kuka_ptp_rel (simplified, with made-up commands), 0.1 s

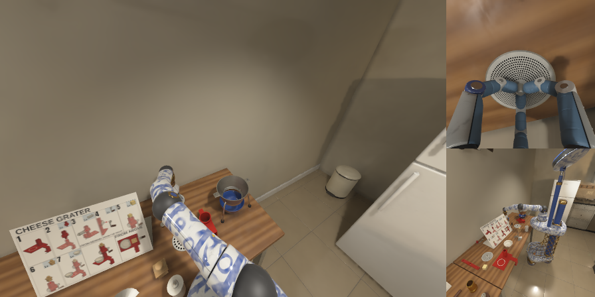R joints -25 81 -47 50 53 66 -52, 679 75 7, 0 0 -100, 78 63 0, 11, tips 0 -14 133, 12 7 133, -10 6 133. Torso joints 583. Base. Camera 16 107 825, 71 -42 -57, -51 -86 0

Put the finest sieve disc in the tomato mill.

GRIP(0.0)
SET_thumb({thumb_x 0.0, thumb_y 1.0, thumb_z -0.3})
